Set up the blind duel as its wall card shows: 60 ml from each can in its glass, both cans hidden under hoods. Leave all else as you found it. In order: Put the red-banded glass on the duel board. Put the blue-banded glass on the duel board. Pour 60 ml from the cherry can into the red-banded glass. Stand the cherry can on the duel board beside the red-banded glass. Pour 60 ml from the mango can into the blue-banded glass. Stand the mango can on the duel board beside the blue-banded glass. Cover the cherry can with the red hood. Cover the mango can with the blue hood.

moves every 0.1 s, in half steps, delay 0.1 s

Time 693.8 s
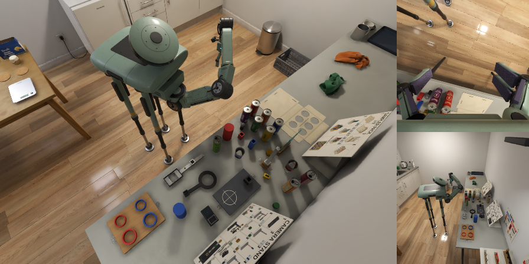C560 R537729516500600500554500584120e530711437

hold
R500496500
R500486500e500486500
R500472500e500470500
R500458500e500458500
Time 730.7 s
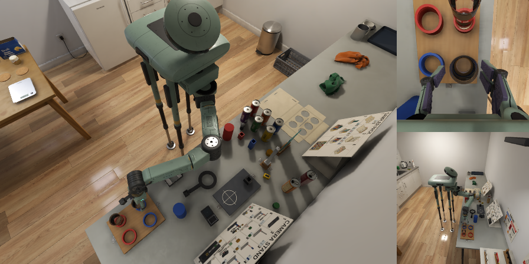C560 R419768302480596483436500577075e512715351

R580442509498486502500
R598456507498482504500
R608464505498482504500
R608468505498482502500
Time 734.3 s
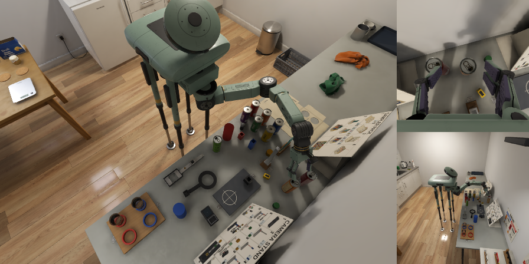C560 R625745331522584450408499460088e595718447

R574520551496486496500
R550516540498490498500
R528512528500494498500
R510506514500496498500
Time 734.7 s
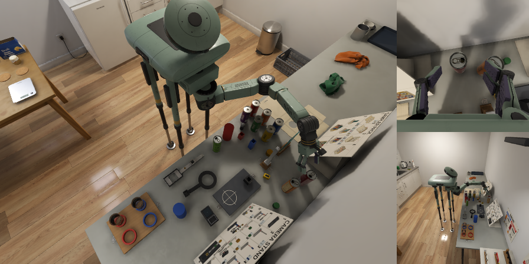C560 R639748341527582450412500452088e595721454

hold
R500500500
hold
hold
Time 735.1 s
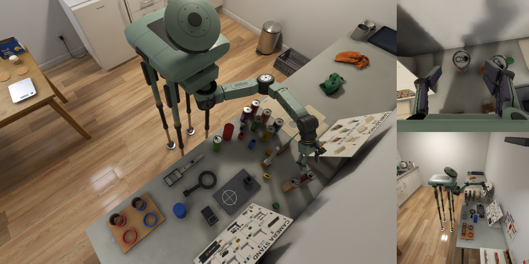C560 R640749342529582450413501451088e595721456

hold
R502514494500500502481e502518496
R506530488e504522488
R512552482
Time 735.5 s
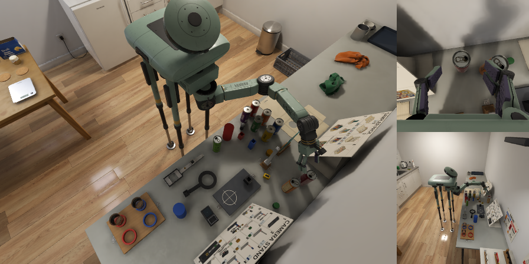C560 R640752341528582450413500451084e595724454

R516562478
R516572478
R516568478
R514558480
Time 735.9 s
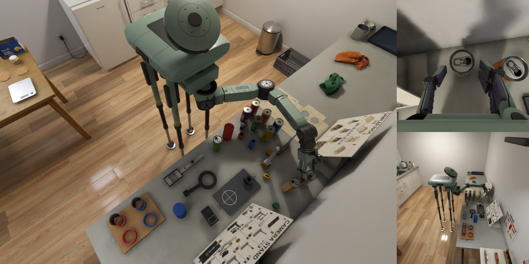C560 R643764337528582451413500451069e596729452

R510544484
R508534488
R506530490
R506528490
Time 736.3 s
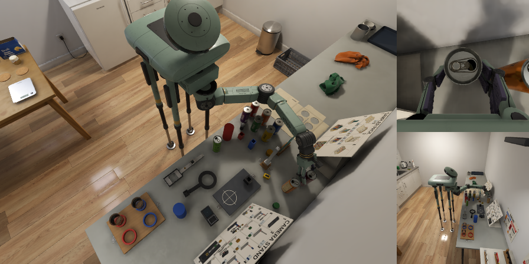C560 R645773334528582450413500451069e596734448

R504522492
R502512496
hold
hold
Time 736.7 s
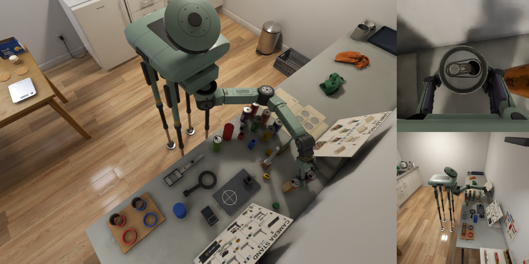C560 R646777332528582450413500451070e596736447

hold
hold
R500500500500500500478
hold
